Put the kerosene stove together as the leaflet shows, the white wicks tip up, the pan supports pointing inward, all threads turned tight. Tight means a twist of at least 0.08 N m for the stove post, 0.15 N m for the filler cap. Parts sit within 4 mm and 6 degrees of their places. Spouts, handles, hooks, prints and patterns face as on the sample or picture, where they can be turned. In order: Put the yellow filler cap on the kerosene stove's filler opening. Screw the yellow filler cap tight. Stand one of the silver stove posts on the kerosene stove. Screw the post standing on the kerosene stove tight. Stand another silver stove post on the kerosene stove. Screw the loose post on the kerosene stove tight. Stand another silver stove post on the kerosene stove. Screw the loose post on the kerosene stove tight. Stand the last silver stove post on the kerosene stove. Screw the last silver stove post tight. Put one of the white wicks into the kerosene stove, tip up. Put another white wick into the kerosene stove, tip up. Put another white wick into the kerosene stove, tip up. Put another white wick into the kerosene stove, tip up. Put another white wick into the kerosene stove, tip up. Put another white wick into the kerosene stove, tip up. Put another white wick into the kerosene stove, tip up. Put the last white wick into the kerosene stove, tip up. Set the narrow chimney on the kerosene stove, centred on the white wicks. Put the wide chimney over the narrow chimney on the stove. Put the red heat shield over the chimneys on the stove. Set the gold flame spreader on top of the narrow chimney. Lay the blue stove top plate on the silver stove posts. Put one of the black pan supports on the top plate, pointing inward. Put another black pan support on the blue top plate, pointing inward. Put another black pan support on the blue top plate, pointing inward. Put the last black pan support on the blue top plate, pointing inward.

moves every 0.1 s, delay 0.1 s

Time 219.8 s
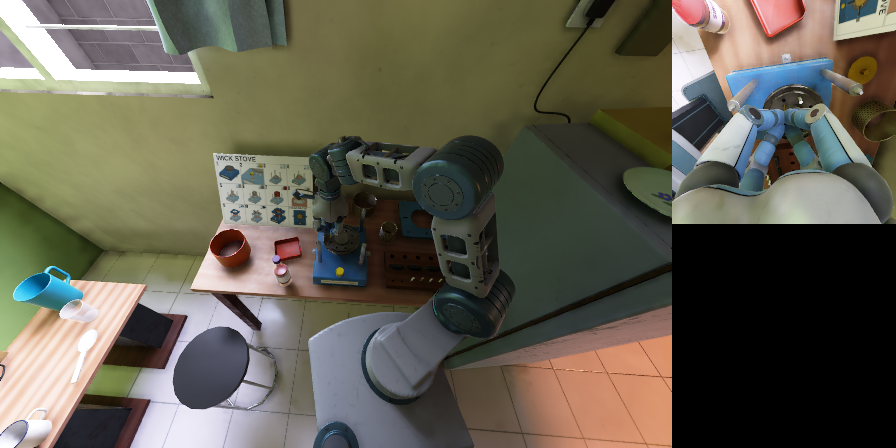C553 R499651358500600500583500556000t500492657i510500657m500511658r491500657e548558313 E489552

R500500500i478501486m501476485r521501487
Rt500513492i478501486m501476485r521501487
Ri478501485m501476484r521502486
Ri478502485m501476484r521502486
R500503500i478502485m501476484r521502486
R500507500i478502486m501476485r521502487
R500510500i478502486m501476485r521502487
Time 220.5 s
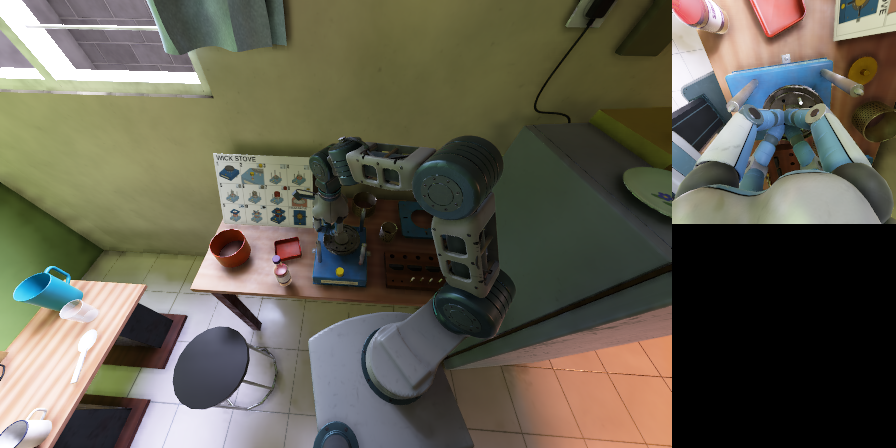C553 R499652358500600500583500556000t500492657i510500657m500510657r491500657e548558313 E489552

R501512499i478502486m501476485r521502487
R501513499i478502486m501476485r521502487
R500512500i478502486m501476485r521502487
R499512500i478502486m501476485r521502487
